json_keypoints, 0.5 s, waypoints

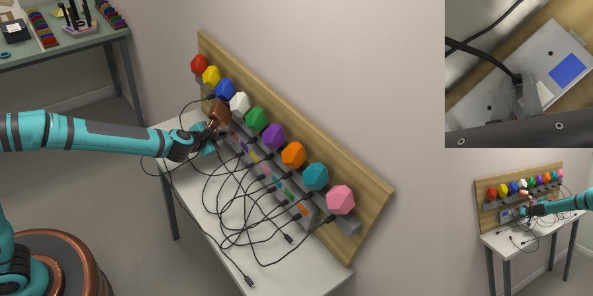R 838 248 899, 70 56 -44, -32 80 50, 11. Camera 682 -624 1761, 13 68 -72, 98 -18 0
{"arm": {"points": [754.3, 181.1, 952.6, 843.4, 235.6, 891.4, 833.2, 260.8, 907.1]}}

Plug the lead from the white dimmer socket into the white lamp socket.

{"arm": {"points": [755.8, 181.1, 952.7, 846.4, 231.2, 888.4, 832.7, 265.3, 909.6]}}
